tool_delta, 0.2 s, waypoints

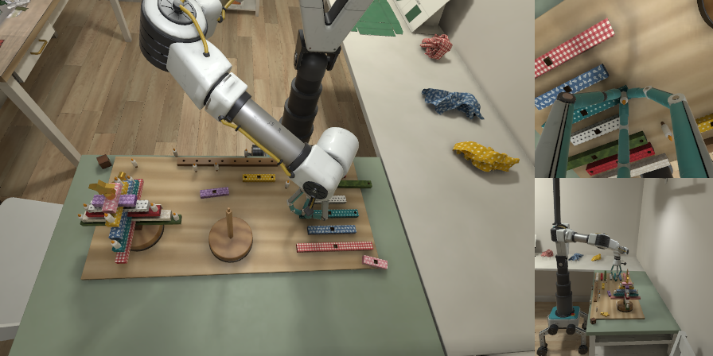R 172 700 312, 0 100 0, -61 0 80, 11, tips 0 -12 199, 11 6 200, -10 6 200. Base. Camera 740, 8 85 51, 100 -9 0

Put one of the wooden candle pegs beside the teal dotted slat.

R500500500500500499504t500497500i502501500m498501499 B500500500
